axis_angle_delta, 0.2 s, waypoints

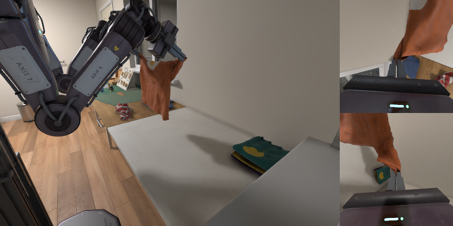R 555 -210 1277, 82 0 -57, 57 0 82, 2. L 555 209 1277, 82 0 -57, -57 0 -82, 3. Base. Camera 179 -699 1305, 51 77 -39, 83 -55 -1

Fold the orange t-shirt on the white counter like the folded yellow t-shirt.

right position: -0.2 0.0 0.1; gripper: 0.0
left position: -0.2 0.1 0.1; gripper: 0.0
base: 1.2 -0.1 0.0
